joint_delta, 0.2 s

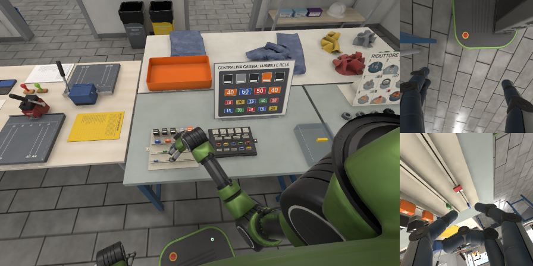R joints -14 -2 108 -2 -67 -118, 518 -38 887, 12 58 -81, -82 51 25, 8, tips 0 -24 145, 12 23 147, -12 -21 98. L joints 10 -38 111 -12 -108 -16, 129 254 720, 4 2 -100, -99 11 -4, 126, tips 0 75 145, 12 -74 147, -12 -74 147. Torso joints 662. Base. Head -21 56. Camera 97 -25 1655, 52 -20 -83, -35 -94 0

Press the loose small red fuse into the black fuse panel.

R501491460497558476499t500500500i500500500m500500501 E500500
